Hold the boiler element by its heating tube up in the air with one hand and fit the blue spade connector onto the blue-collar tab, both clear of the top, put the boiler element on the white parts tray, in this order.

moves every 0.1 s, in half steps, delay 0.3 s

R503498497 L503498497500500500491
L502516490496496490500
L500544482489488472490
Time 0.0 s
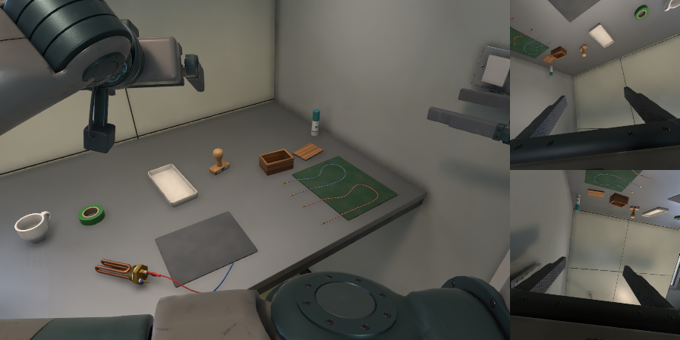C535 R596575412435507576424500435128e654646325 L459550378495550587400500494128e406547264

L497578469481478453500
L494604460474472440491
L493622453472466434500e513500436
L492626448469462434490e513500439
L491628447466460437500e512500450
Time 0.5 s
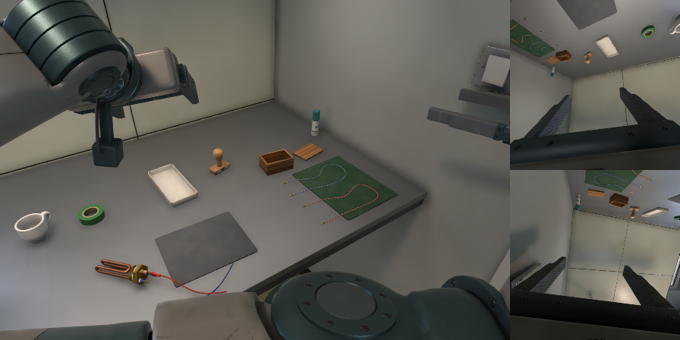C535 R596575412435507576424500435128e654646325 L459559375498557582403518486100e407546259

L491626447466458439491e513496457
L491626447464456444500e509496468
L491626447463454445491e508496482
L491626447460450448500e502494490
L491626447458448449490e501494504
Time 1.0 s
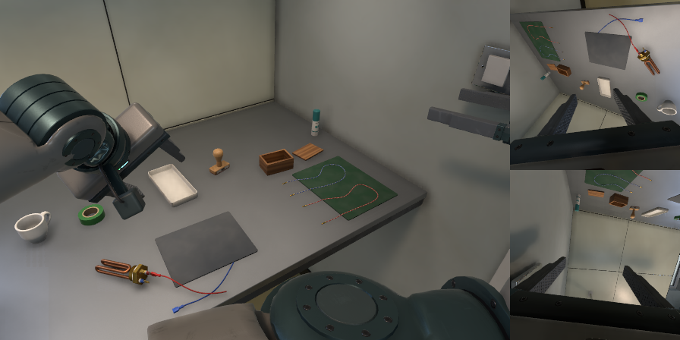C535 R596575412435507576424500435128e654646325 L456587365508573568430553452081e410546246

L495622449457446453500e495498515
L495618451454444456491
L499612456453442458500
L500604460452440463490
L505596466450438467500
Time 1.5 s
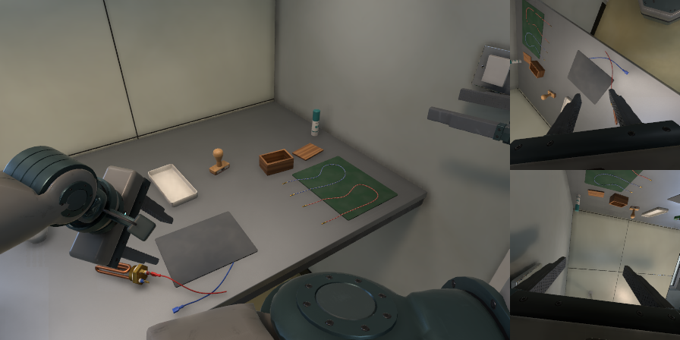C535 R596575412435507576424500435128e654646325 L454615354517586549478552417053e411545243

L508586472450438469491
L509572479454444474500e484524567
L509552486460452482500
L509530492472468490500
L507512496
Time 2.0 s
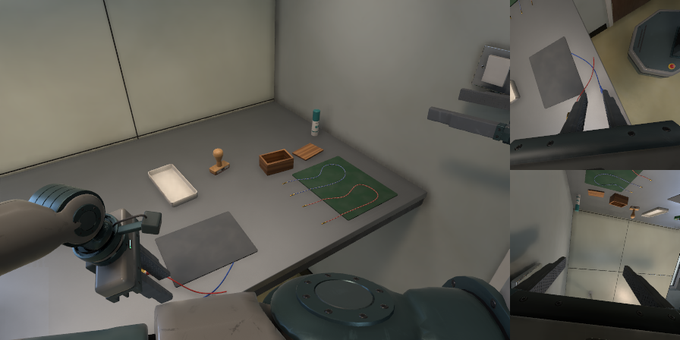C535 R596575412435507576424500435128e654646325 L455638347526593525531517406034e408545254

L503502497
R502498496
hold
L502498499500500500500
hold
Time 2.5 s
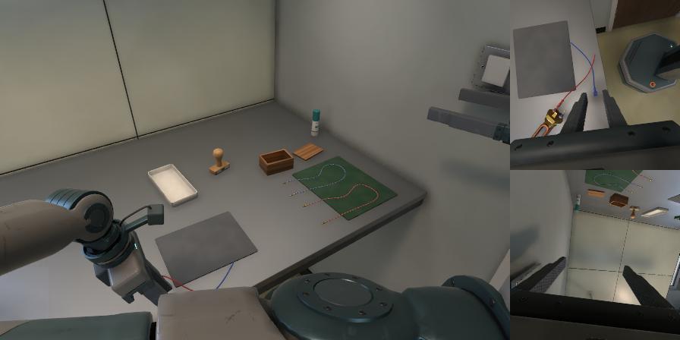C535 R596575412435507576424500435128e654646325 L456643346529595516548500412034e406549262

L502500499500500500493
L504514499
L508528501500498500500
L511540504
L511540504500496500495
L510530502
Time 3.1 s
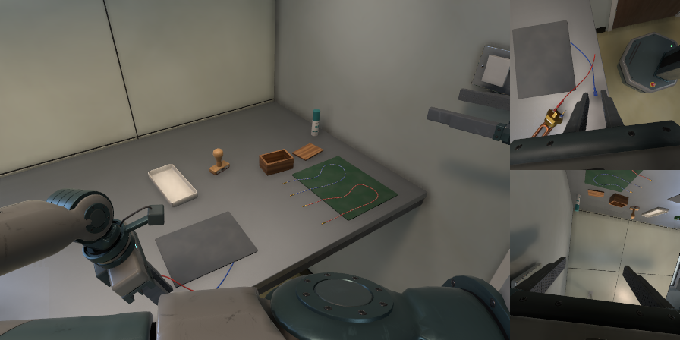C535 R596575412435507576424500435128e654646325 L456644346529595515548500412027e406549263

L506518500
L504508499
hold
hold
L502500499500500500478
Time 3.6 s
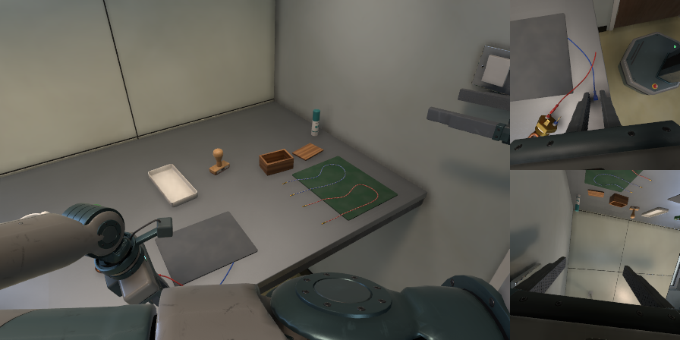C535 R596575412435507576424500435128e654646325 L458652347528595516550499413022e406551268

hold
L503500497
hold
hold
hold
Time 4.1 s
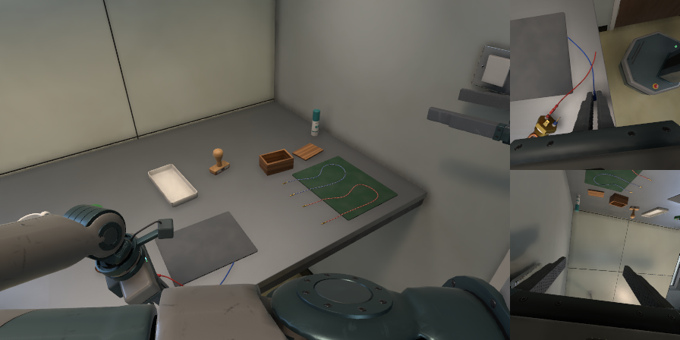C535 R596575412435507576424500435128e654646325 L458652347528595516550500413009e406551268

L510476502
L518450508500498500500
L530420519500490503500
L542402530498482501500e498512513
L552400542497470503500
L560406554495462504500
L569422564495456504500
L574438573497456503500
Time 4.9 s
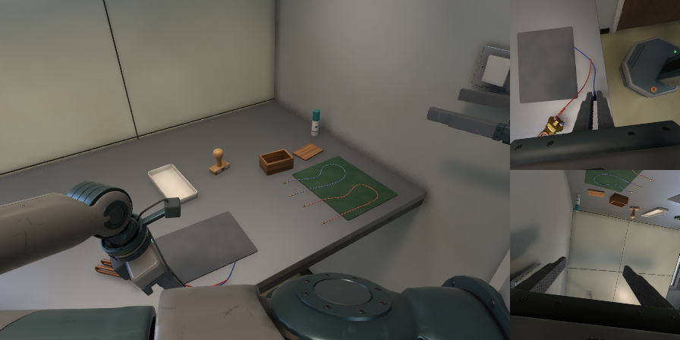C535 R596575412435507576424500435128e654646325 L462641350526595517554500416009e406551268

L579456582498456501500
L582470585498454501500
L583482590500454503500
L584488591501454502500
L584494591501454502500
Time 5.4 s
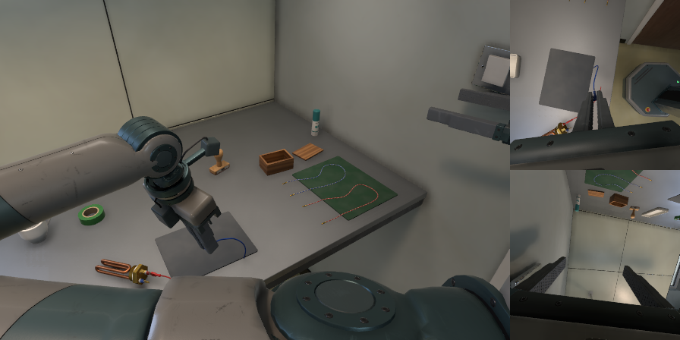C535 R596575412435507576424500435128e654646325 L476625365519596521577499436009e406559289

L584494591504454502500
L583496590504454502500e582532643
L584496588504456502500
L586500587506456500500
L589508581507456499500
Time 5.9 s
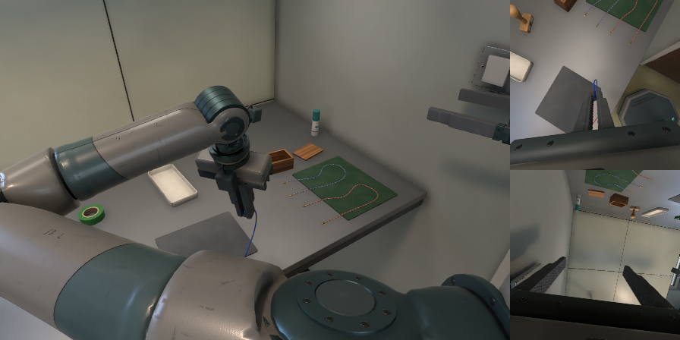C535 R596575412435507576424500435128e654646325 L494623385509596525594500467009e417572324

L591528562507454499500
L587548536507458499500
L567570492507470499500
L544586454504484499500
L525592425
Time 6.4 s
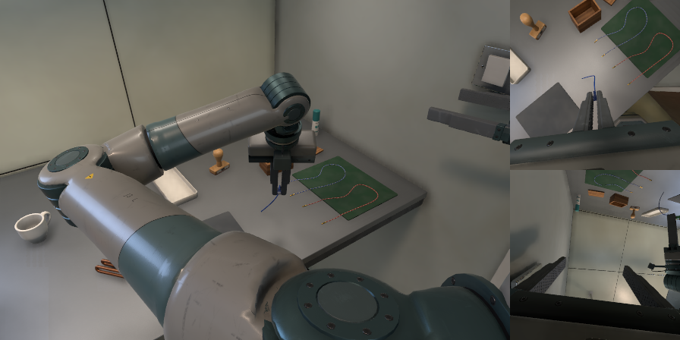C535 R596575412435507576424500435128e654646325 L512625404500596529600500500009e437578351

L516592417502498499500e496552480
L512578431
L509560452
L505538475
L502522487
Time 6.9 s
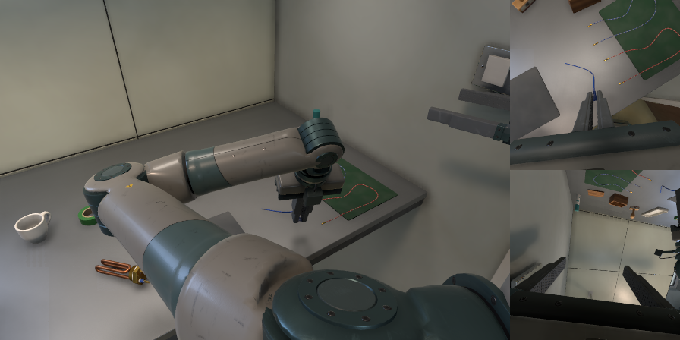C535 R596575412435507576424500435128e654646325 L523643396496595532599500514009e444590354

hold
hold
hold
hold
hold
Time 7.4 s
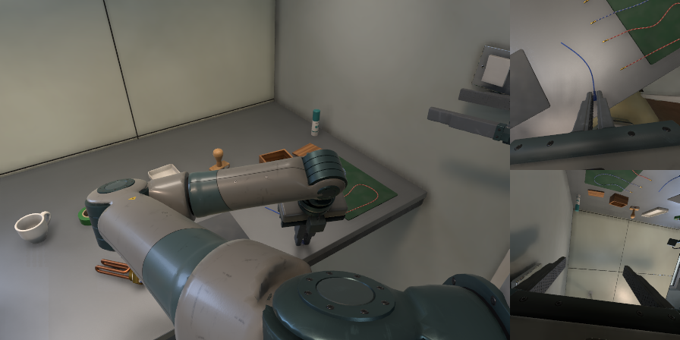C535 R596575412435507576424500435128e654646325 L524652390496595532599500515009e444594352

hold
L502496496
hold
hold
hold
L502498499500500500521
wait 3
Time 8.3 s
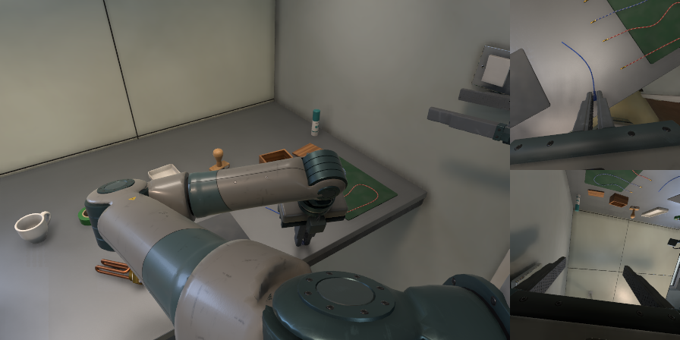C535 R596575412435507576424500435128e654646325 L524652389496595532599500515009e444594352

L502496499
L502482499
L502464496
L502438487
L504422480
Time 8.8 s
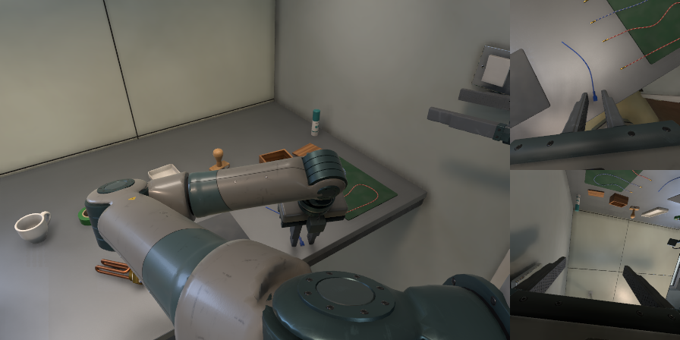C535 R596575412435507576424500435128e654646325 L524652389496595532599500515030e444594352

L503438482
hold
hold
hold
R476518494500500500493 L480472496497490500503
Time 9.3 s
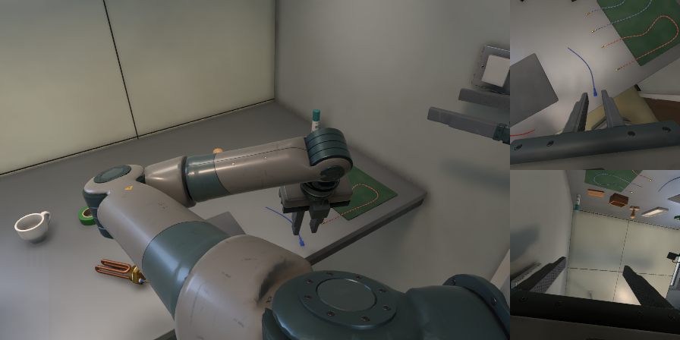C535 R596575412435507576424500435128e654646325 L524639387496595532599499514030e444589354

R451538489500500500486 L457446490497480500507e474450491
R422560483 L423426482496468498500e448434471
R411568479500498494494 L398428474496464498503e431436448
R412568478500494482500 L380440472496462498500
R425564480501490467493 L372456471496462498503
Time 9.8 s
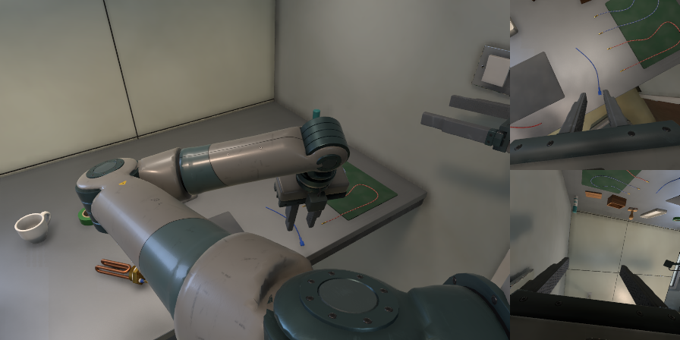C535 R591580411435507576424499435114e651648323 L520634386494595531598499522037e442586354

R436560484500486460500 L369472471497462500500
R442558485500484457493 L366482471497464500503
R442556485500482457500 L365492469498466501500
R440556483500480457493 L362500469498466501503
R439554481500478457500 L363508468498466501500
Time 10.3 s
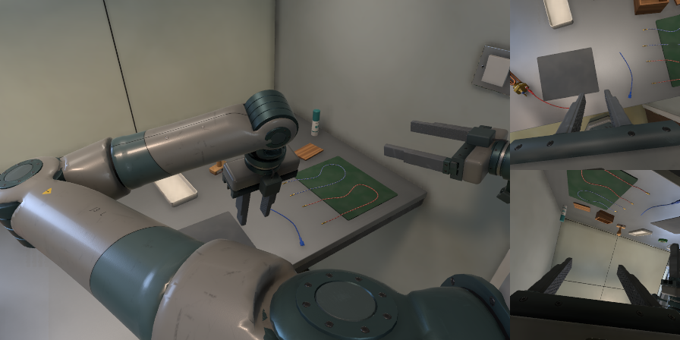C535 R573594408433519572429514431094e644652319 L493624381488596525588499548046e425574337

R442554482499476459493 L365514469498466501504
R442556482500476460500 L365520469500466503500
R442556482500474460494 L366526471500466503503
R440556480500472463500e481468543 L367534472500464503500
R442554482500472463493 L370540472501460504503
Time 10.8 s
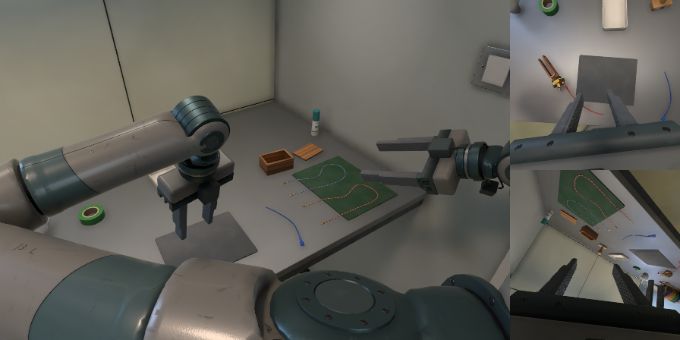C535 R560607404432541561449534421080e646646327 L462625374482596520572500569053e411567310

R442554482498470464500 L380546474502456506500
R443552480498470464493 L395548480504456505503
R453544482498474470500 L426544485504460505500
R464534486499478477500 L454534492504468505500
R478520490499486487500 L480520496
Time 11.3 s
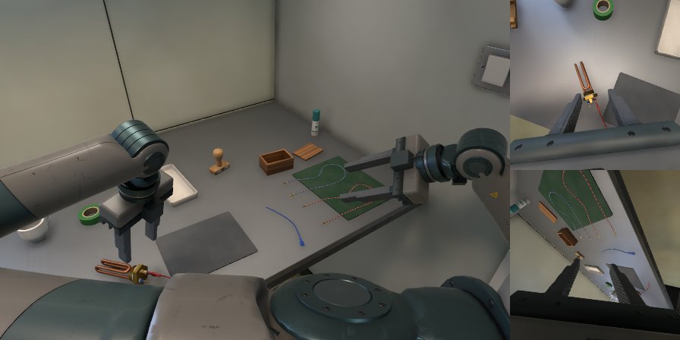C535 R546619401435560548477544413060e643639336 L434634369474596514549501587062e406560290

L493506498501492502500
hold
hold
L503498497
hold
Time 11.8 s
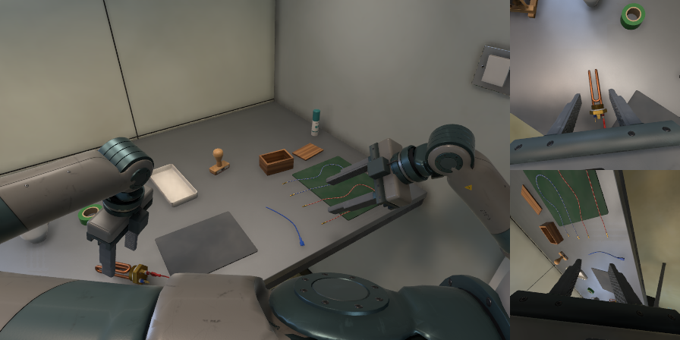C535 R540626399439568539494546411060e639633342 L425640368470595510533500595062e405559288

hold
R503496497
L504498499
hold
R503496497
hold
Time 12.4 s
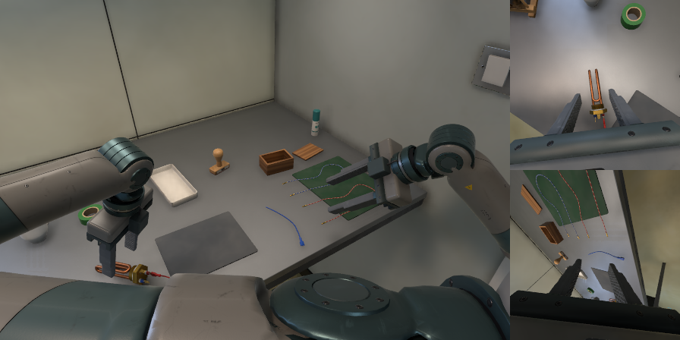C535 R540625399438568539494546411060e639633342 L426640368471595510533500595062e405559288

hold
L496514498500500500491
L491534502500500500488
L485550505
L484552506501500502496
L487544503
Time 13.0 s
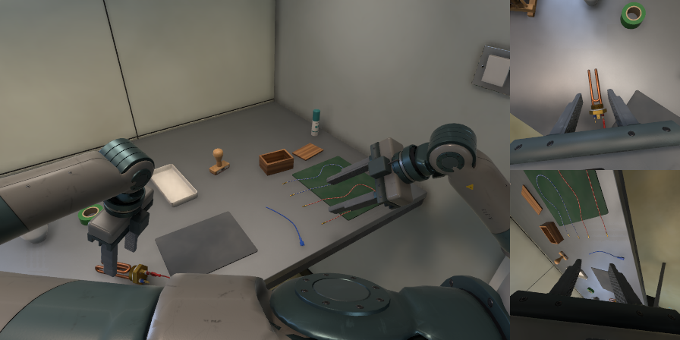C535 R540625399438568539494546411060e640633342 L426642368471595510533500595050e405560288

L493530501
L497516500500500500500
hold
hold
L500498497500500500460
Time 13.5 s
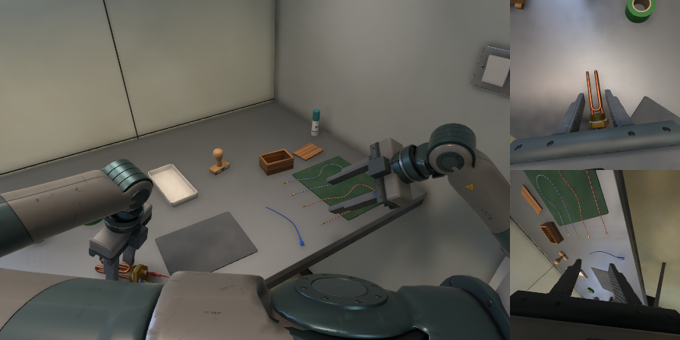C535 R540625399438568539494546411060e640633342 L422652369470595510533500595046e406561290

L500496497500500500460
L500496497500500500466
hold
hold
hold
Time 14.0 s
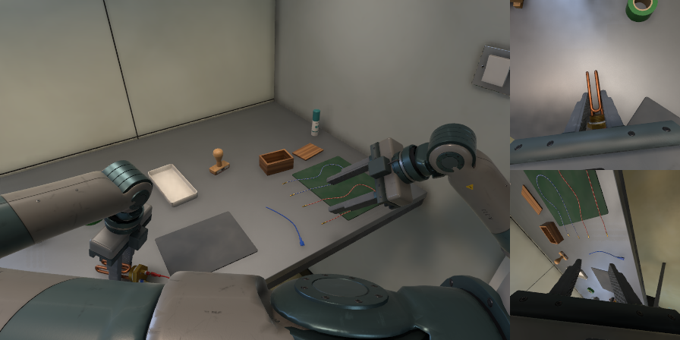C535 R540625399438568539494546411060e640633342 L422652369470595510533500595027e406562290

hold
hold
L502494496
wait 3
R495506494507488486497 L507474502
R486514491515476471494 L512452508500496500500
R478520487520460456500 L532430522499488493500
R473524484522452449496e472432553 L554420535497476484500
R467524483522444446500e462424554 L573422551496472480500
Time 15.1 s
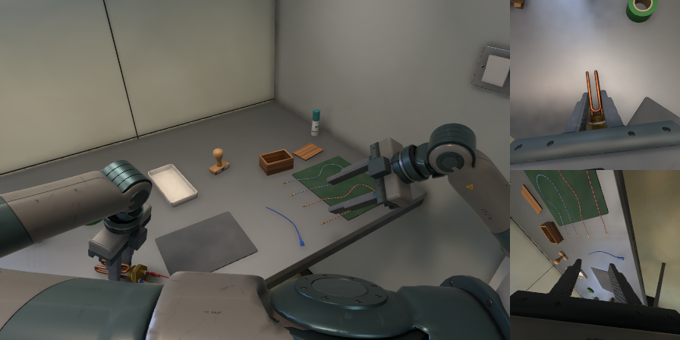C535 R540626399439569539496546412057e640633343 L422651369470595510533500595026e406561290

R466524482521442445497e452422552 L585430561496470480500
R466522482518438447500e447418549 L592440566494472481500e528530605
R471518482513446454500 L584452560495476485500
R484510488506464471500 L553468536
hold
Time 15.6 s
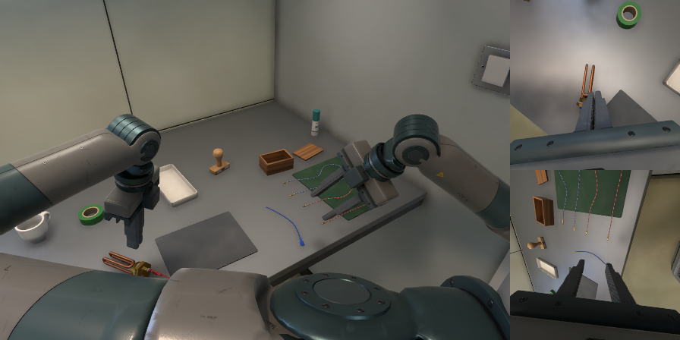C535 R533631396455583532545552427047e634618353 L433636378479598504518499598000e408565300

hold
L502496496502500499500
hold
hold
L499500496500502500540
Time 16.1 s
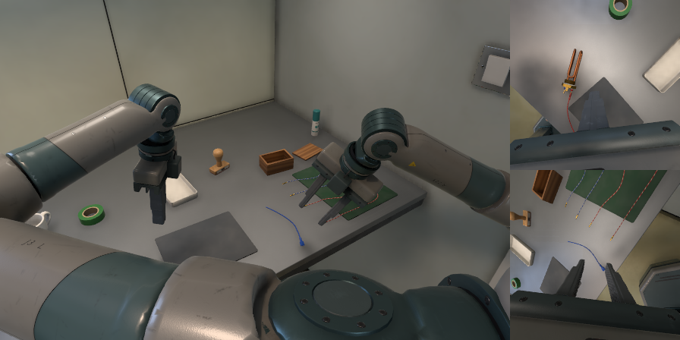C535 R529634394466590527571544445047e628609359 L444630386485599500507501600000e411568312

L486506483501510504540
L470514468504520507540
L451524450506530513525
L442530439507538515500
L439534439506540516500
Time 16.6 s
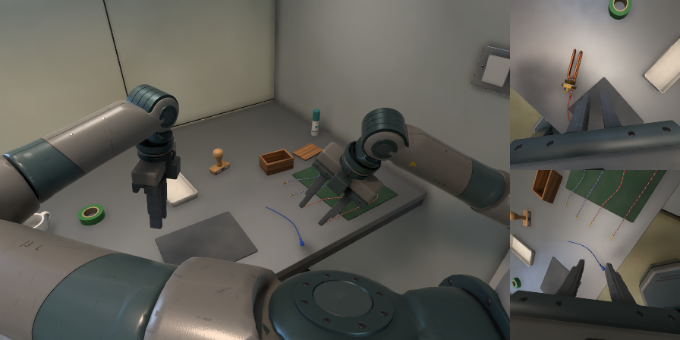C535 R529634394465590527571544445047e628609359 L443630385485599501509500600037e411568311

L443534446504540517500
L457530463503534516500
L473524481503528513500
L488514492502516509500
L497506497501508504500
